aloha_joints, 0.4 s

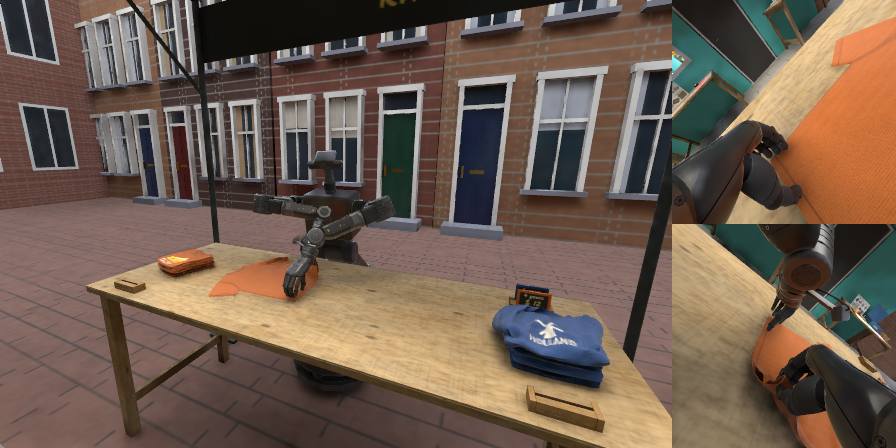R joints 109 0 -96 113 59 -100 117, 411 89 77, 8 -1 -100, 99 -9 8, 0, tips 16 46 121, 21 59 126, 4 56 124, -12 53 121, -28 56 109. L joints 115 32 -120 90 71 -43 56, 627 129 24, 0 0 -100, -97 26 0, 56, tips 15 -11 124, 21 -82 125, 4 -82 125, -12 -83 121, -28 -85 109. Torso joints 185. Base. Camera 1568 746 545, -88 -41 -22, -42 91 0
[1.999, 0.555, -2.090, 1.565, 1.247, -0.744, 0.977, 0.58, 0.015, -0.011, 0.124, 0.021, -0.082, 0.125, 0.004, -0.082, 0.125, -0.012, -0.083, 0.121, -0.028, -0.085, 0.109, 1.900, -0.003, -1.675, 1.964, 1.035, -1.748, 2.034, 0.00, 0.016, 0.046, 0.121, 0.021, 0.059, 0.126, 0.004, 0.056, 0.124, -0.012, 0.053, 0.121, -0.028, 0.056, 0.109, 0.185, 0.000, 0.000, 0.000]

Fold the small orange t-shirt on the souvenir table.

[1.985, 0.552, -2.091, 1.559, 1.234, -0.737, 0.984, 0.58, 0.015, -0.012, 0.124, 0.021, -0.082, 0.125, 0.004, -0.082, 0.125, -0.012, -0.082, 0.121, -0.028, -0.084, 0.109, 1.900, -0.003, -1.675, 1.964, 1.035, -1.748, 2.034, 0.00, 0.018, 0.059, 0.115, 0.020, 0.045, 0.120, 0.004, 0.056, 0.123, -0.012, 0.054, 0.122, -0.028, 0.056, 0.109, 0.185, 0.000, 0.000, 0.000]
